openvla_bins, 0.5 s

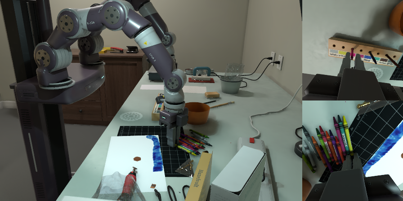R 77 145 854, 0 94 34, -74 23 -64, 9. L 78 -70 1189, 1 94 35, -13 34 -93, 16. Base. Camera 442, -1 -94 -34

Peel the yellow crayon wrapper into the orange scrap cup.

130 129 126 128 128 128 16 127 110 122 128 128 128 42 128 128 128
